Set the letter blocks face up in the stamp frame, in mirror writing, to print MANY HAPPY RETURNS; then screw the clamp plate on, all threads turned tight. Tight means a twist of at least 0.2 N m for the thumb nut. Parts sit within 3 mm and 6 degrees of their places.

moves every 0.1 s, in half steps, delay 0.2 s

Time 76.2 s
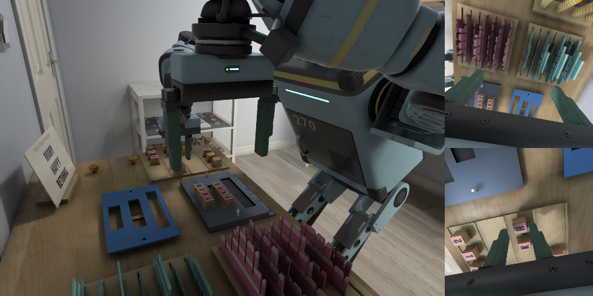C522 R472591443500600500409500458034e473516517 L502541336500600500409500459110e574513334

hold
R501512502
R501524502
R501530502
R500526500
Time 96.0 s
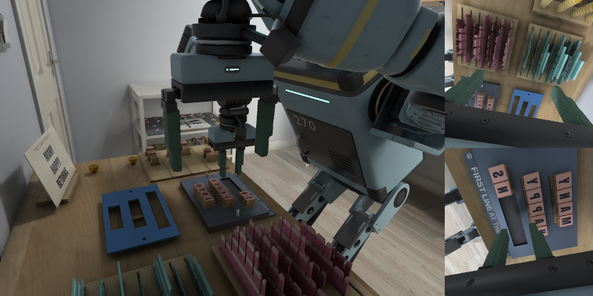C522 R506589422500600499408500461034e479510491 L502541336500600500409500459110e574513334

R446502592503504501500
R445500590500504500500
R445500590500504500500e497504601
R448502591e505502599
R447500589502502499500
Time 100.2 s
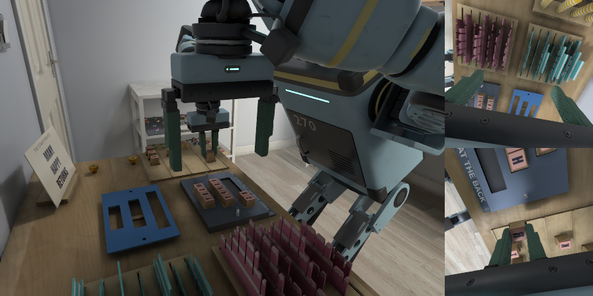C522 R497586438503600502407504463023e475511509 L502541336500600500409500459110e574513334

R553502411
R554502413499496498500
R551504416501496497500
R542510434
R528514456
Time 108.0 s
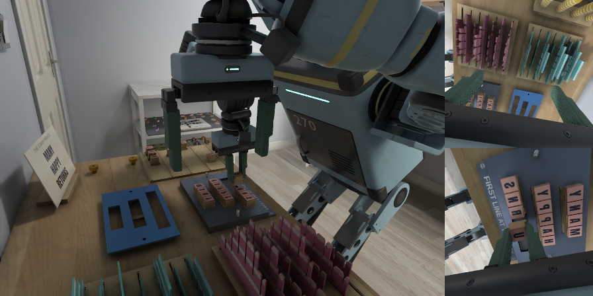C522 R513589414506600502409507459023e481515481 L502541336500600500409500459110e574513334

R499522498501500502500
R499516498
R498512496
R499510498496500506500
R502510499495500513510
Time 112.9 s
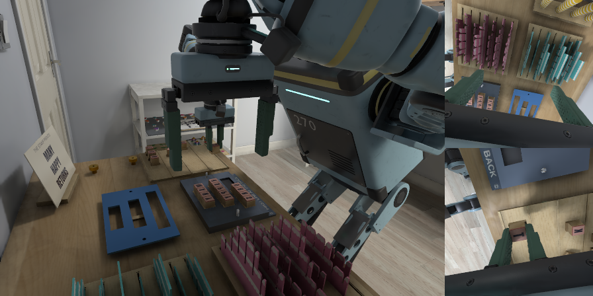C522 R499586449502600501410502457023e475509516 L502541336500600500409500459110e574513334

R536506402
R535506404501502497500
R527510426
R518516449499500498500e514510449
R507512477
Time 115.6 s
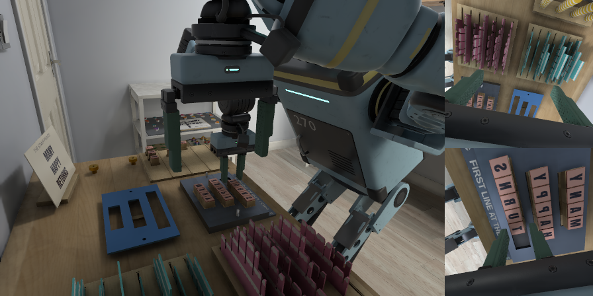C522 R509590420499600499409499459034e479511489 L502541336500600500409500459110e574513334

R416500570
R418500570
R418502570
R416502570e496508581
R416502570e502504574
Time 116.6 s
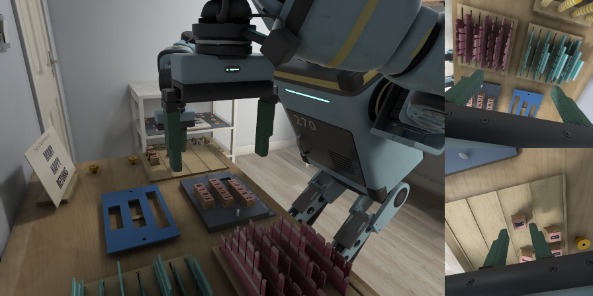C522 R463589457500600500409500459034e475517533 L502541336500600500409500459110e574513334

R421502566e508510536
R435508555e505504520
R453512537e502510514
R476508520e501506506
Re500500500
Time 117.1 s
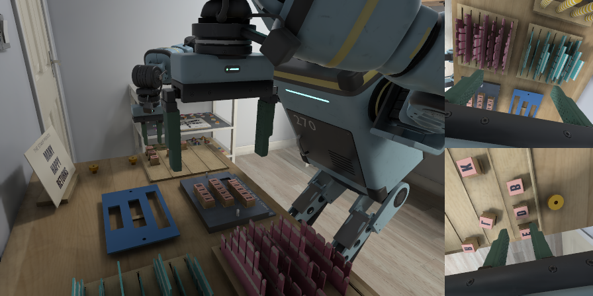C522 R444589472500600500409500460034e476520541 L502541336500600500409500459110e574513334

hold
hold
hold
hold
R500516500
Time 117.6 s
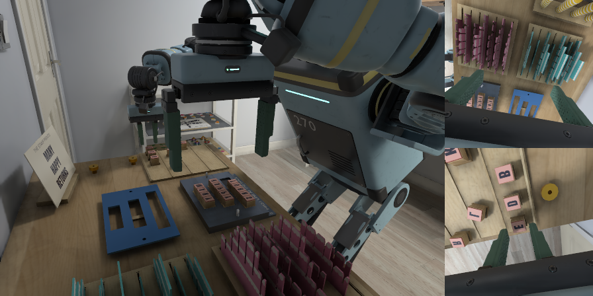C522 R441590475500600500409500460034e476520542 L502541336500600500409500459110e574513334

R500528500500498500500
R499532503
R498526501
R500518500
R500508500
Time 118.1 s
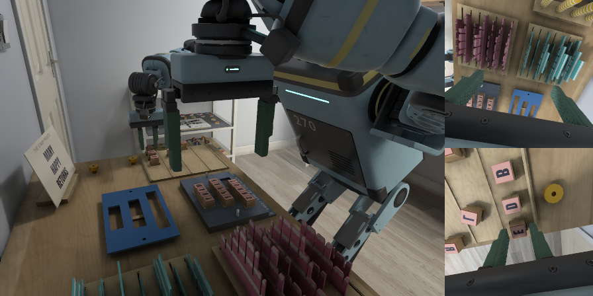C522 R441596475500600500409500459034e476522541 L502541336500600500409500459110e574513334

hold
hold
R500500500500500500478
hold
hold
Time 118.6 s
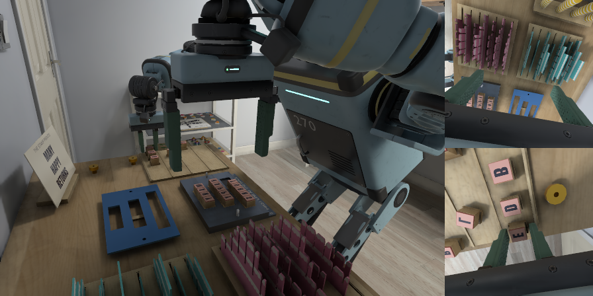C522 R441598475500600500409500459034e475524541 L502541336500600500409500459110e574513334

hold
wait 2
R502470499
R506442495
R529438477
R556456458501500497500
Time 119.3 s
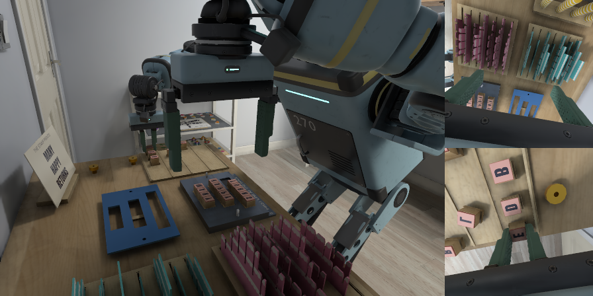C522 R441593475500600500409500459023e476521542 L502541336500600500409500459110e574513334

R572478442e496474469
R580494436501500497500
R584502434501500497500
R586504433501500497500
R586504433501500497500e493488442
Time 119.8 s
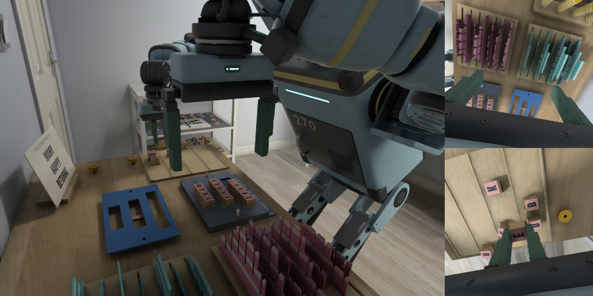C522 R458585462501600501409501459023e475516533 L502541336500600500409500459110e574513334

R584502434501500497500e495484434
R583502437501500497500e498484435
R583502437e500490429
R584502434501500497500e504490423
R584502434500500496500e507492421
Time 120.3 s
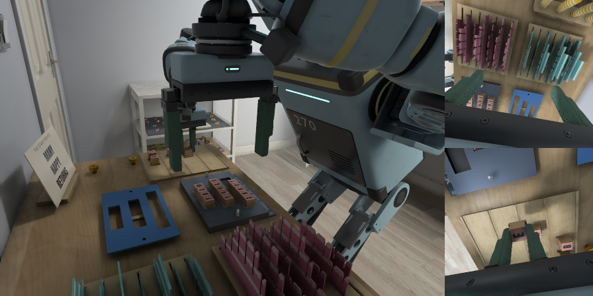C522 R479586446503600502409503459023e474513519 L502541336500600500409500459110e574513334

R584502434
R581502438
R565510450499500498500
R545514464
R522510481
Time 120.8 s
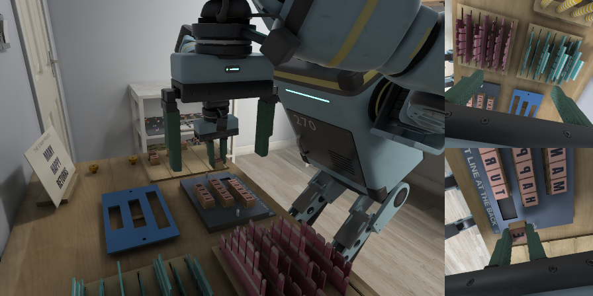C522 R502587428505600502409506459023e477511497 L502541336500600500409500459110e574513334

R506504495500500500500
hold
hold
R498514501
R498528501
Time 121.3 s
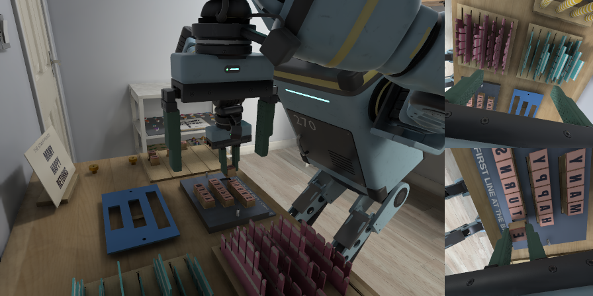C522 R509589424506600502409506459023e478512491 L502541336500600500409500459110e574513334

R498532501
R499524498e501504493
R499516498e503500492
R498510496e500504496
R499510498496500506500
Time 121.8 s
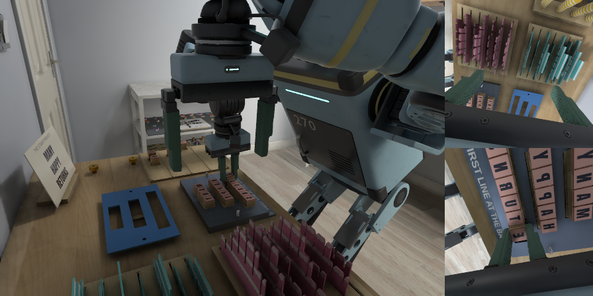C522 R508595423506600502409506459023e478515489 L502541336500600500409500459110e574513334

R502510499495500513510
R500506500496500511508
hold
hold
R500500500
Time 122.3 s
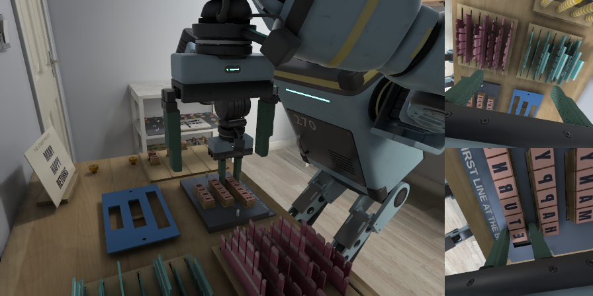C522 R508597423500600500409500459031e479514488 L502541336500600500409500459110e574513334

hold
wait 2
R497470504
R493444512500500500503
R474452543500502500500
R456478576500506500500e484484589
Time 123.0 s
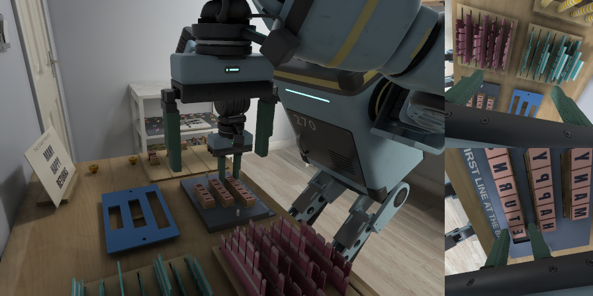C522 R508591424500600500409499459034e479511491 L502541336500600500409500459110e574513334

R444494593500506500500e485492604
R444500593502506499500e489498604
R445500590502506499500
R444500593502506499500
R444500593500506500500
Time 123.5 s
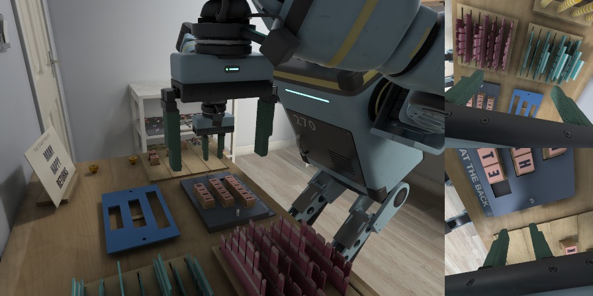C522 R495588445500600499407500463034e475509512 L502541336500600500409500459110e574513334

R446502592500506500500e516514605
R446502592502506499500e520528603
R446500592502506499500e524542597
R444500593503506501500
R446502587501506502500
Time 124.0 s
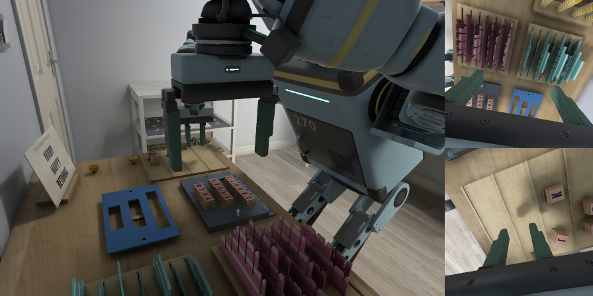C522 R480589470501600499405501469034e478514542 L502541336500600500409500459110e574513334

R458508571500504500500
R468514550502504499500
R483510526
hold
hold
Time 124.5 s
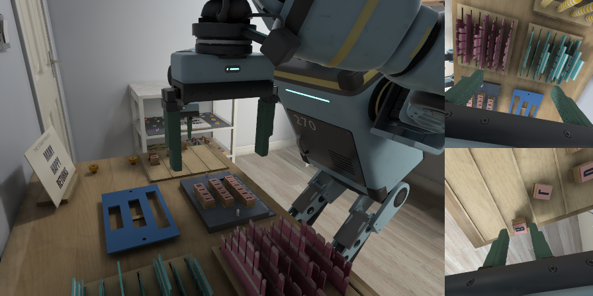C522 R468591488501600500404501473034e485523562 L502541336500600500409500459110e574513334

hold
R500500500
hold
R500508500
R499520503500498500500
R500528504
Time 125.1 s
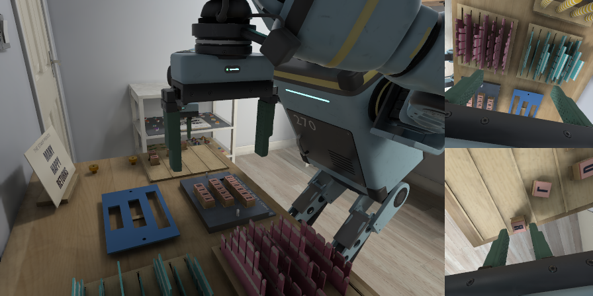C522 R468591489500600500404500473034e486523562 L502541336500600500409500459110e574513334

R499528503
R500522500e498498496
R500514500e498496496
hold
R500502500
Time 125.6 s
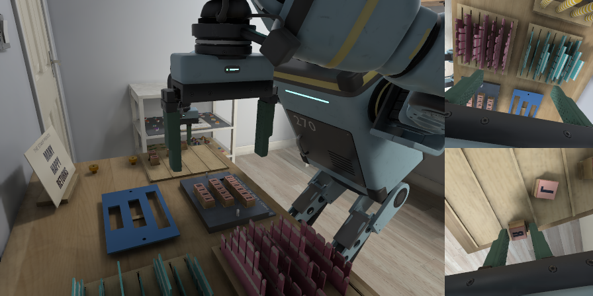C522 R468597489501600500404501472034e485525562 L502541336500600500409500459110e574514334

hold
hold
R500498500498500501478
hold
hold
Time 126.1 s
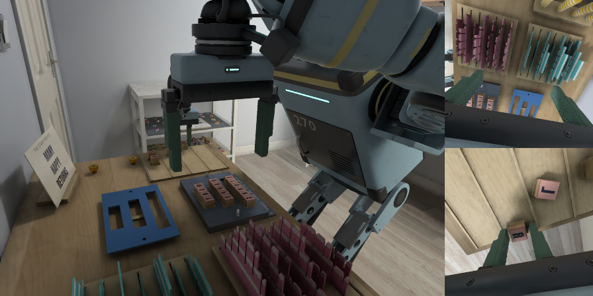C522 R468598489500600500404500472029e485525562 L502541336500600500409500459110e574513334

hold
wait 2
R500470500
R504442494
R520442468502498499500
R536456441502496499500
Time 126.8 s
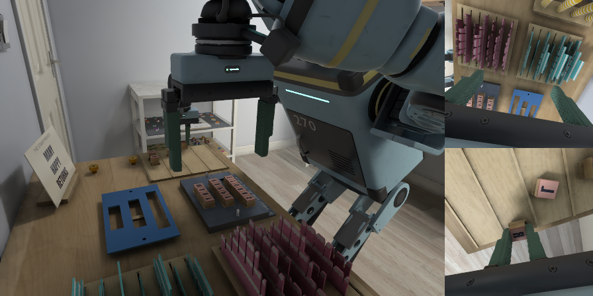C522 R467595489500600499404500472023e486524563 L502541336500600500409500459110e574513334

R548476422501494497500e469464429
R552494414501494497500e465468417
R553502411501494497500e466476408
R556504412500494496500e472478407
R556504412500494496500
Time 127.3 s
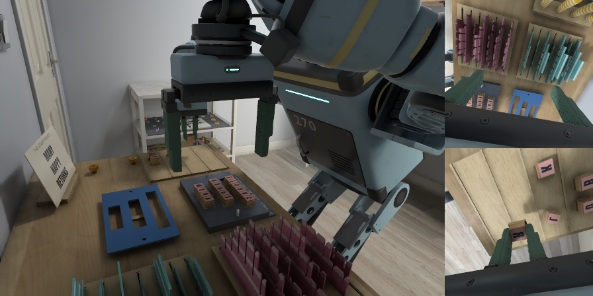C522 R479585471501600501405502468023e478515543 L502541336500600500409500459110e574513334

R555504410499494498500
R555502410499494498500
R556502412501494497500e494494399
R555502410500494496500e504492395
R552506414
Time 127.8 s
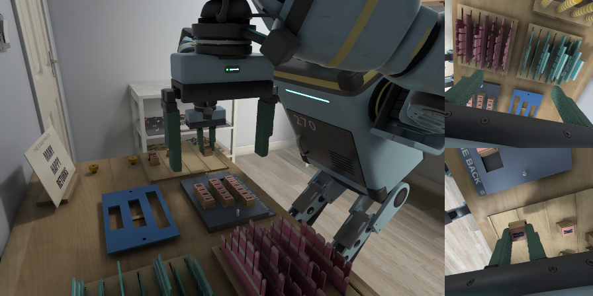C522 R493586449504600502407504463023e474512521 L502541336500600500409500459110e574513334

R541510432499496498500
R530514455
R514512478
R504504494
hold
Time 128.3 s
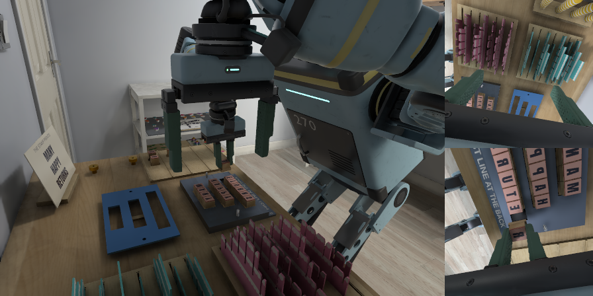C522 R506588430506600503409507459023e476513497 L502541336500600500409500459110e574513334

R500500500500498500500
hold
hold
R498512501
R499522503
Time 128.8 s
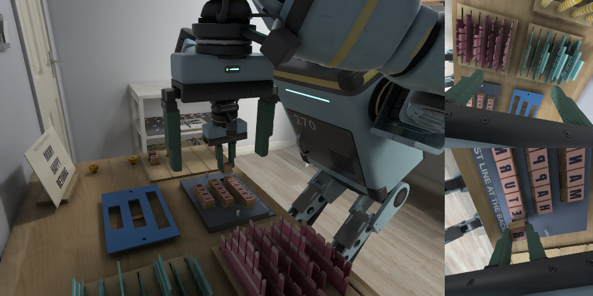C522 R506589429506600502409506459023e476513496 L502541336500600500409500459110e574513334

R500524500
R501520497
R501516497
R499512498
R497508499
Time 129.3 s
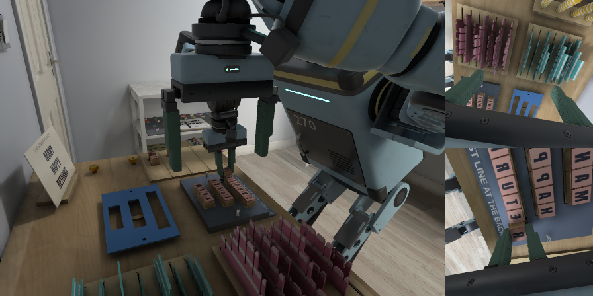C522 R506594428506600503409506459023e476516495 L502541336500600500409500459110e574513334

R497508499
R499508498496500506500
R502510499493500514510
R500506500496500511508e505486496
R500502500499500503500
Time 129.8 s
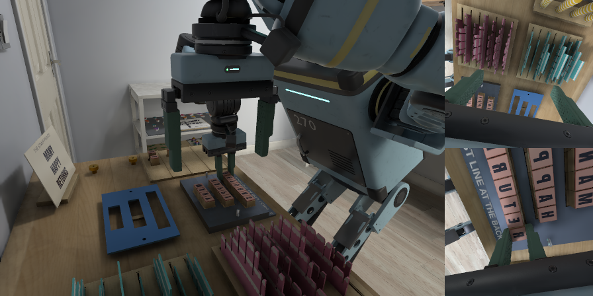C522 R506597428503600501409503459025e476516494 L502541336500600500409500459110e574513334

hold
hold
hold
R500468500 L482512513e489490510
R493438499500500500540 L460524528503500501500e474492519
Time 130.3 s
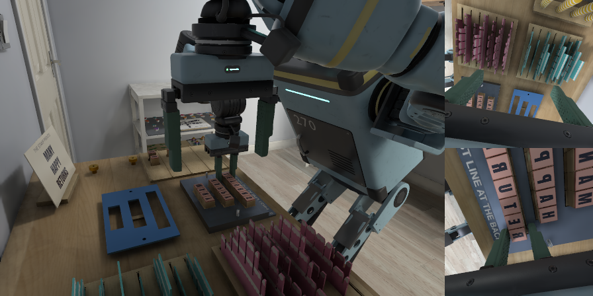C522 R506597428500600500409500459031e476515494 L502541336500600500409500459110e574513334

R462440494498500501540 L443534538e455502528
R426460488499500498540 L432544543503500501500e447514534
R402480484499500498531 L426548546
R393494484497500499500 L427546547502500504500
R393500484497500499500 L432548548502500504500
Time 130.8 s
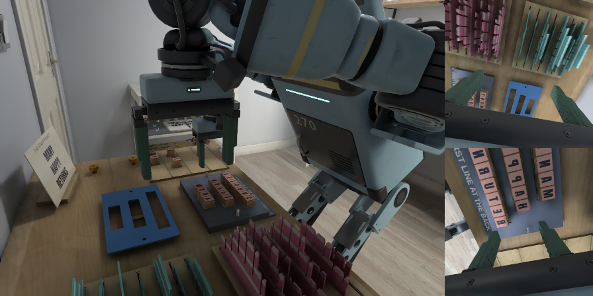C522 R492585426500600499409500459078e476512499 L487551346500600502409501459110e562514342

R392500482497500499500e496518495 L436554543504500503470
R392500482497500499500 L445566534
R392498482 L457576527
R392500482498500501500 L473586517
R396500480496500500500 L485588509e490540502
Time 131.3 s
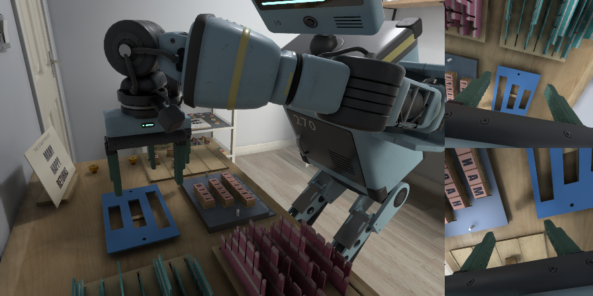C522 R466585421502600497409500459080e475517499 L472565356498600504409500459081e550521352

R413500484 L495574503e502530495
R434500487 L500554500
R463500493 L501528497
L499508498
hold
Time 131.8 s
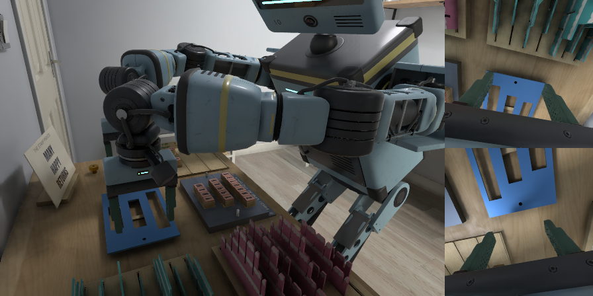C522 R442585417502600495409500459080e476524489 L469584358498600504409500459080e547530353

L501500502
hold
R499504498 L500504500
R498522496 L497526504
R499546494 L497550508
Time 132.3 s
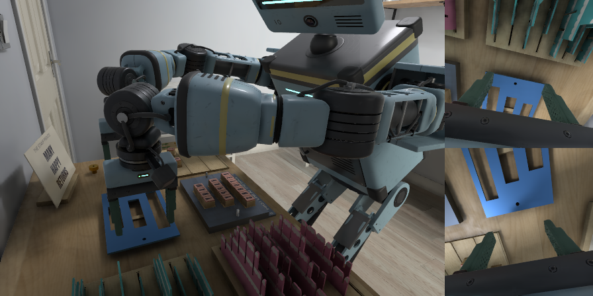C522 R442585417502600495409499459080e476524488 L469585358498600504409500459080e547531353

R498562492 L496566511
R498562492 L493566510500502500500
R499546494 L496550506
R500526496 L499528503
R502510495 L500512504
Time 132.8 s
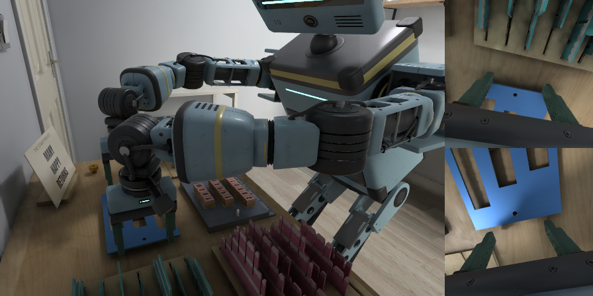C522 R441598415502600495409500459080e476531486 L468599360498600504409500460080e546538354

R504504494 L496502506
R503500492 L495500509
R505500491 L495500509
L496500511
hold
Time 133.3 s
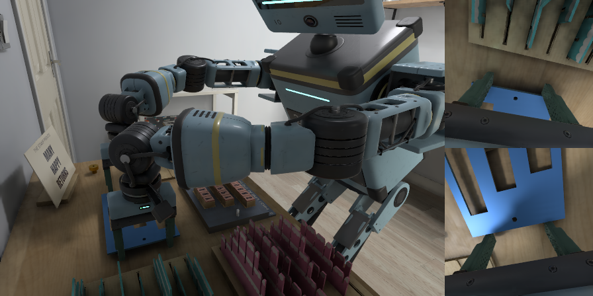C522 R442600414501600496409499459080e477533484 L467601361498600504409500459080e545540355

R505500491497500499500
hold
R505498491 L496496511
R505482491 L496482511
R507462492 L499462512e502476495
R516442497e498462514 L509442515e508466485
R530432503 L521432521e519464475
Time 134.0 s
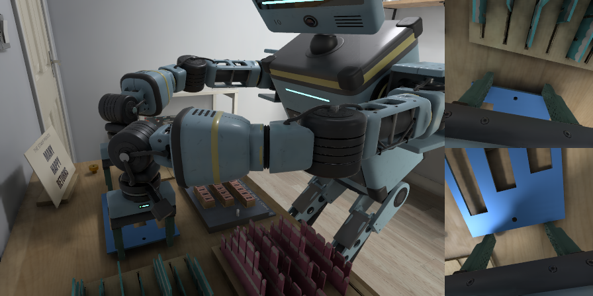C522 R442599414501600496409500459080e477533484 L467600361498600503409500459080e545540355

R552442513 L544444532e541466456
R577466523 L568466541e552478442
R591482528 L581482546e561484441
R596494530 L586496548
R593492529 L585494549
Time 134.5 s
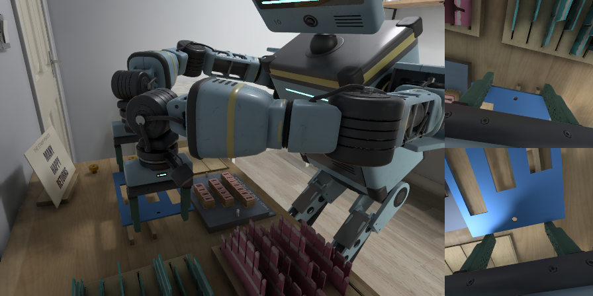C522 R451586419501600496409499459080e475521494 L477587365498600503409499459080e553531346

R597500532 L586500550
R596496530 L585498549e550494465
R596500530 L585500549
R588508527e502486523 L579508545
R574518521 L565518540
